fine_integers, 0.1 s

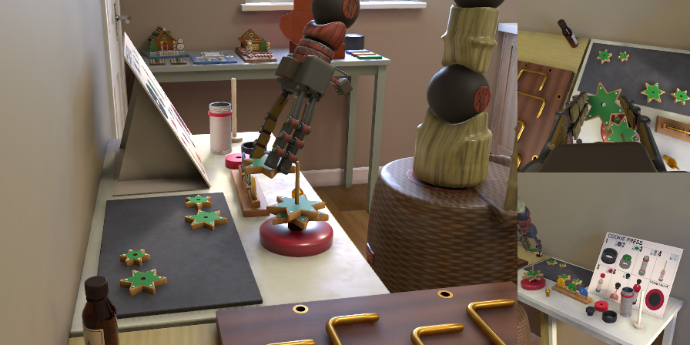R 464 248 196, 43 26 -86, 38 -92 -9, 67. Camera 563 1211 512, -8 -94 -34, -100 8 0
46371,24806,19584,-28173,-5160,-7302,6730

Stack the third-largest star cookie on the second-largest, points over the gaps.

42922,20792,19906,-27932,-6129,-7029,6338
